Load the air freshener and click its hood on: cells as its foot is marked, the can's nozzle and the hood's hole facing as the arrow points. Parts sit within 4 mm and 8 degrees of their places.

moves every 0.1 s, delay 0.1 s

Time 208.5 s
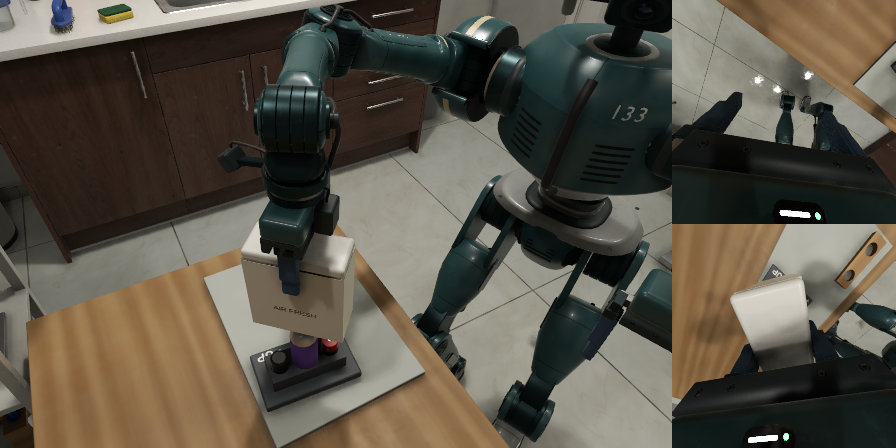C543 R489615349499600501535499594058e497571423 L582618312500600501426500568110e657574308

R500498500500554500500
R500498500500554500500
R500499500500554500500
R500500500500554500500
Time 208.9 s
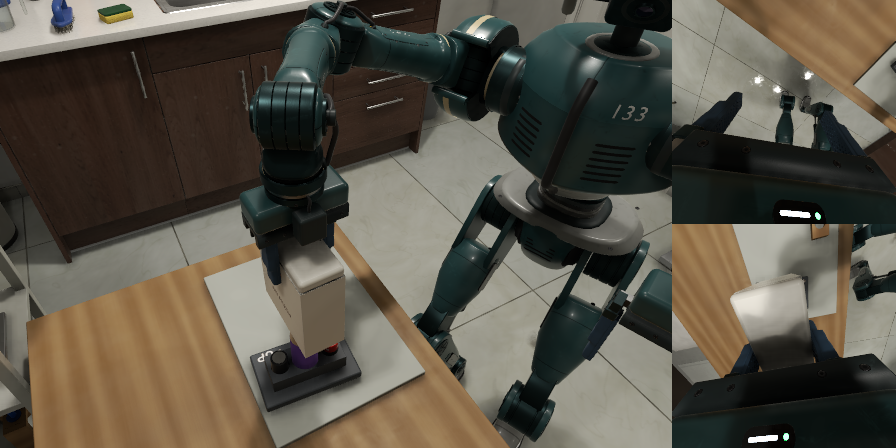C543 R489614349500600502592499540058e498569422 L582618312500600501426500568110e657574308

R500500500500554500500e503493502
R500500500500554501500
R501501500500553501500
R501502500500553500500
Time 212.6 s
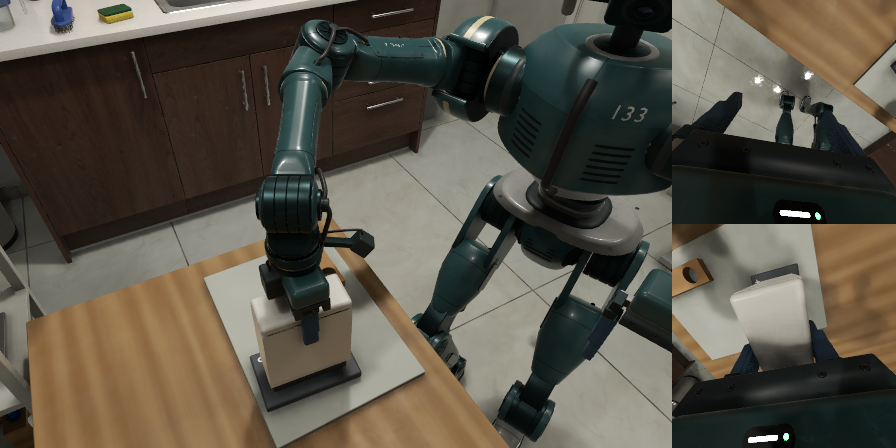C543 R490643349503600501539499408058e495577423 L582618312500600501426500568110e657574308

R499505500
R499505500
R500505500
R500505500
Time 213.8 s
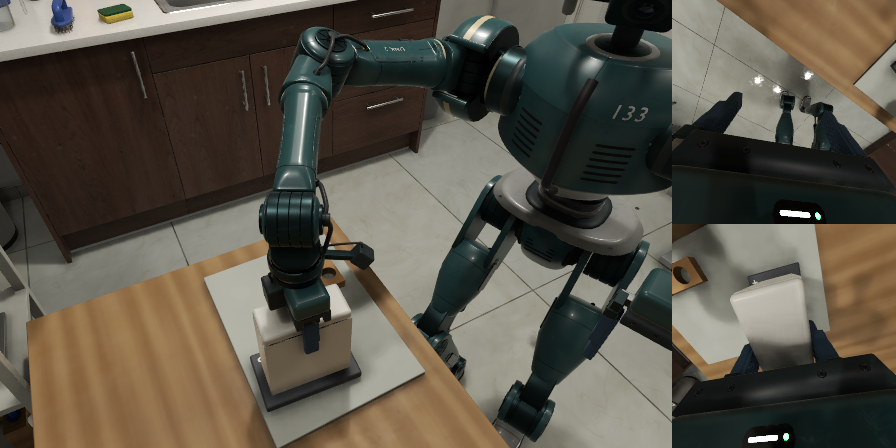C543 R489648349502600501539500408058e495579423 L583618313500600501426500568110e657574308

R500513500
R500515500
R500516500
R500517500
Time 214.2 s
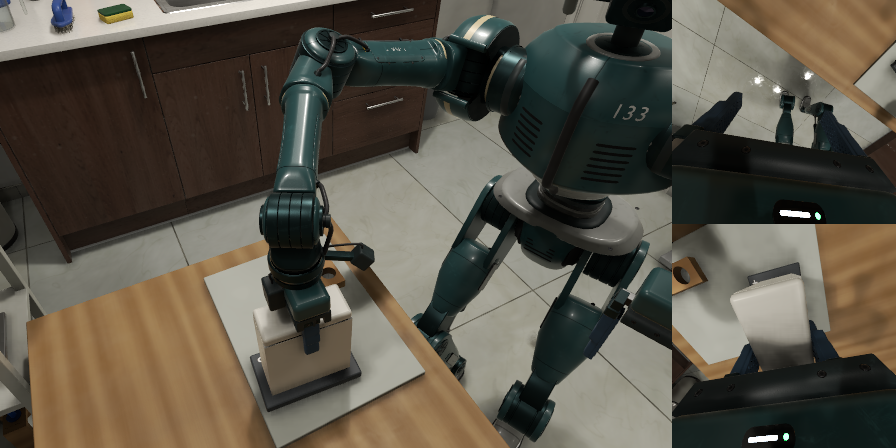C543 R490648349502600501539500408058e495580422 L583618313500600501426500568110e657574308

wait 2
R500512500
R500507500
R500503500
R500499500
R500498500
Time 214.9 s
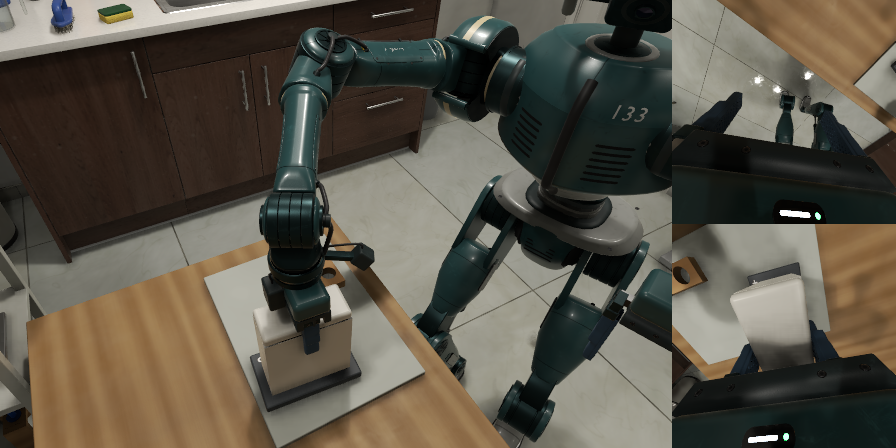C543 R490648349502600501539500408058e495579423 L583618313500600501426500568110e657574308

R500497500
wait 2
R500498500
R500500500500500500520
hold
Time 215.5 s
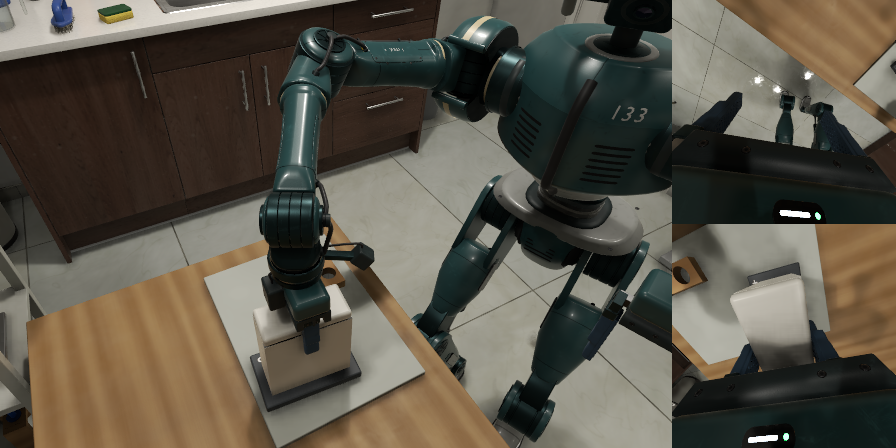C543 R490648349502600501539500408058e494579423 L582618312500600501426500568110e657574308

hold
hold
hold
hold
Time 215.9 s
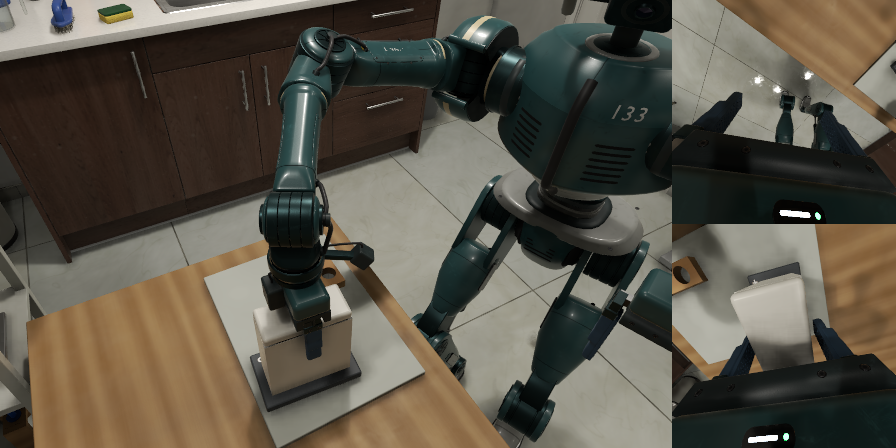C543 R489648349502600501539500408078e494579423 L582618312500600501426500568110e657574308

R500500500
R500493500
R500484501
R501470501
R503461504500500500532
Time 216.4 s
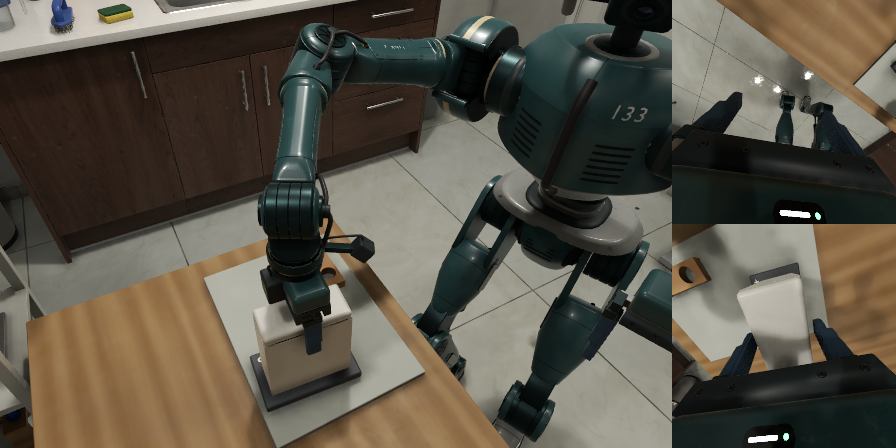C543 R489643349502600501539500408078e495578423 L582618312500600501426500568110e657574308

R509462513e500477515
R517470525e497476526
R523481535
R526492539
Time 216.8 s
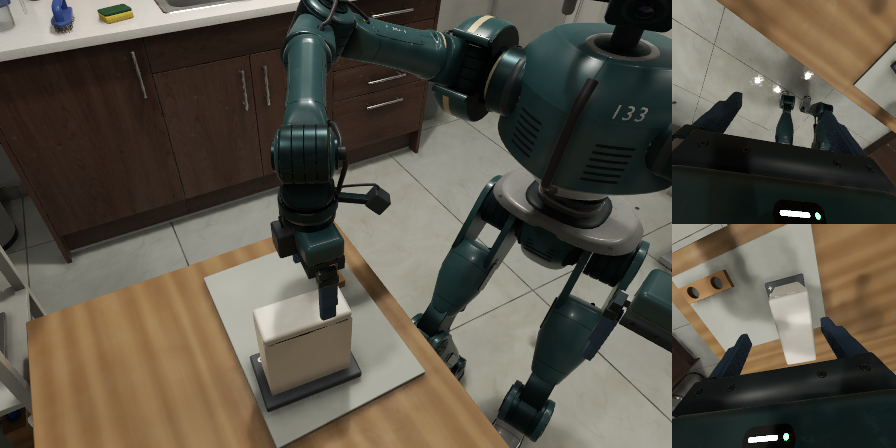C543 R494628357502600500539500408102e495569430 L583618312500600501426500568110e657574308

R526498540
R525500538
R520501529
R513501518
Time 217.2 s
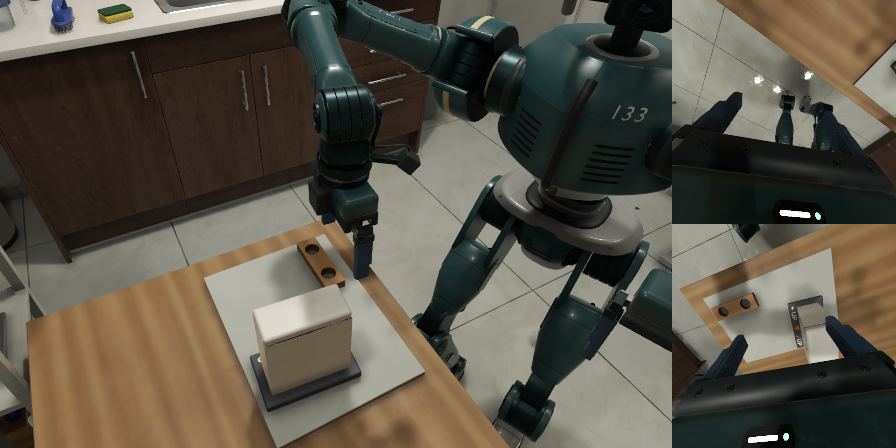C543 R505627373502600500539499408110e491565446 L582618313500600501426500568110e657574308

R506501509
R502500503
hold
hold
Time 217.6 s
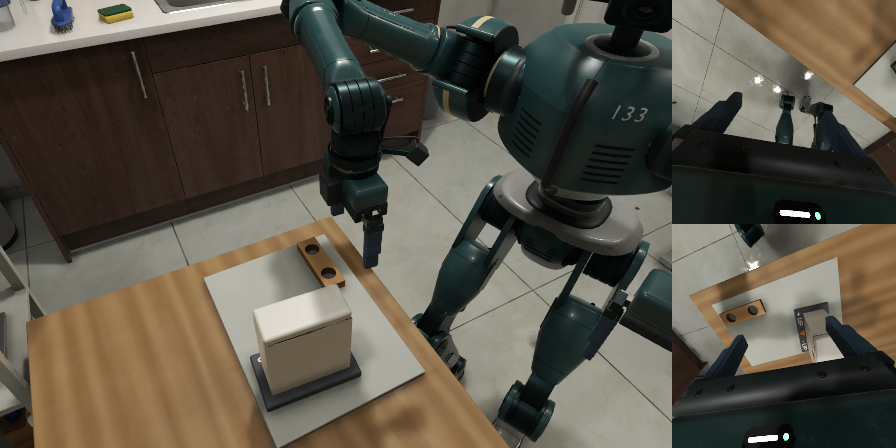C543 R507627376502600500538500408110e491565450 L582618312500600501426500568110e657574308

hold
hold
hold
hold
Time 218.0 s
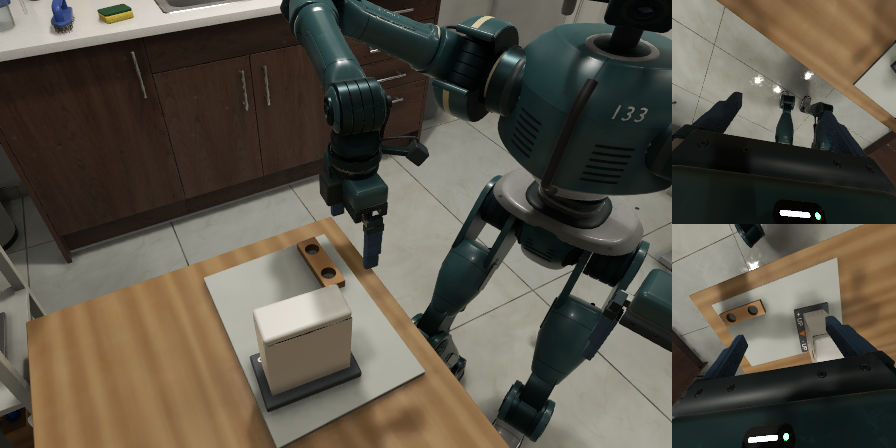C543 R507627376502600501539500408110e491565450 L582618312500600501426500568110e657574308

hold
hold
hold
hold
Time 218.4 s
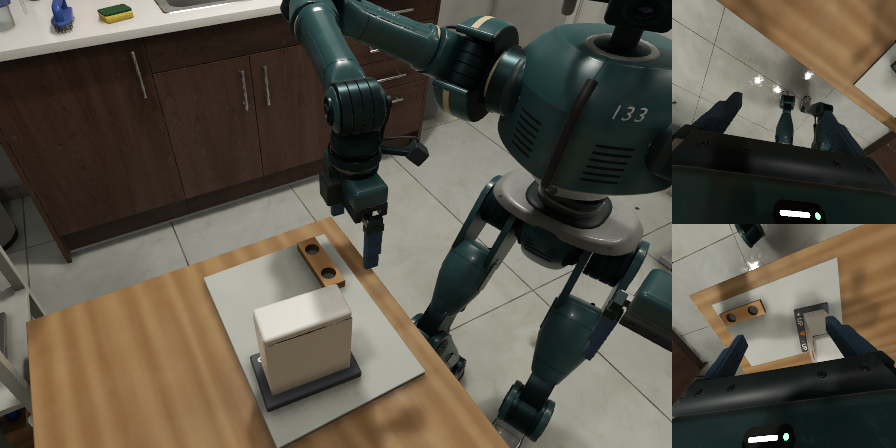C543 R507627376502600501539500408110e491565450 L582618312500600501426500568110e657574308

done
